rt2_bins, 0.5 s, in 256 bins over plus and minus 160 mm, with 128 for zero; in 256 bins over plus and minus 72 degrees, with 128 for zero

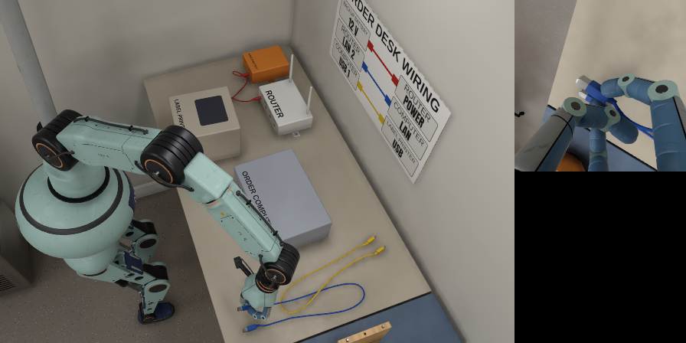R 309 -465 53, -32 2 -95, 94 -9 -32, 19, tips 0 28 102, 12 3 136, -12 3 136. Base. Camera 186 -856 1308, 19 52 -83, 94 -34 1

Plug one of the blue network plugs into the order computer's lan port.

0 173 184 172 124 119 86 247 128 128 128 128 128 128 128 128 128 128 128 128
